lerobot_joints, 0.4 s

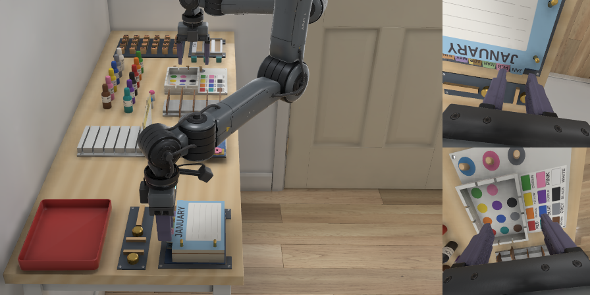R joints -22 -9 16 115 0 -93 -108, 289 -306 91, 0 4 -100, -100 0 0, 75. L joints -1 -2 49 93 -22 -91 -27, 307 508 65, -1 -1 -100, -1 100 -1, 33. Torso joints 678. Base. Camera 184 1458 872, 1 -84 -54, -100 -1 1
{"right_j1.pos": -21.6, "right_j2.pos": -8.8, "right_j3.pos": 15.9, "right_j4.pos": 115.4, "right_j5.pos": -0.2, "right_j6.pos": -92.8, "right_j7.pos": -107.9, "right_grip.pos": 80, "left_j1.pos": -1.0, "left_j2.pos": -1.9, "left_j3.pos": 49.2, "left_j4.pos": 92.7, "left_j5.pos": -21.7, "left_j6.pos": -91.2, "left_j7.pos": -27.2, "left_grip.pos": 35, "t1.pos": 678.0, "forward.pos": 0.0, "left.pos": 0.0, "turn_left.pos": 0.0}

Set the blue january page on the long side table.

{"right_j1.pos": -21.6, "right_j2.pos": -8.8, "right_j3.pos": 15.9, "right_j4.pos": 115.4, "right_j5.pos": -0.2, "right_j6.pos": -92.8, "right_j7.pos": -107.9, "right_grip.pos": 80, "left_j1.pos": -1.7, "left_j2.pos": -1.1, "left_j3.pos": 47.9, "left_j4.pos": 90.2, "left_j5.pos": -21.1, "left_j6.pos": -88.6, "left_j7.pos": -26.4, "left_grip.pos": 35, "t1.pos": 678.0, "forward.pos": 0.0, "left.pos": 0.0, "turn_left.pos": 0.0}
